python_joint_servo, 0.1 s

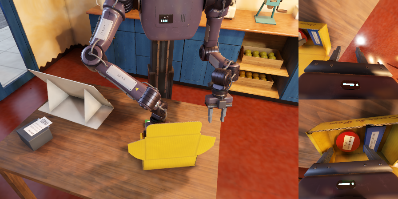R joints 47 30 -82 81 -56 -41 127, 469 -107 64, 21 0 -98, 3 100 0, 100. L joints -9 3 0 112 -53 -86 54, 425 174 162, 26 0 -97, 3 100 0, 48. Torso joints 892. Base. Camera 1071 -226 844, -77 10 -63, 12 99 1
right.servo_j([0.824, 0.515, -1.427, 1.422, -0.982, -0.721, 2.213])
right.gripper.move(0.100)
left.servo_j([-0.159, 0.060, -0.006, 1.957, -0.933, -1.501, 0.934])
left.gripper.move(0.048)
torso.move(0.892)
base.move(0.000, 0.000, 0.000)

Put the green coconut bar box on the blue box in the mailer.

right.servo_j([0.868, 0.565, -1.398, 1.553, -1.116, -0.723, 2.299])
left.servo_j([-0.159, 0.058, -0.005, 1.958, -0.934, -1.502, 0.934])
base.move(0.000, 0.000, 0.001)
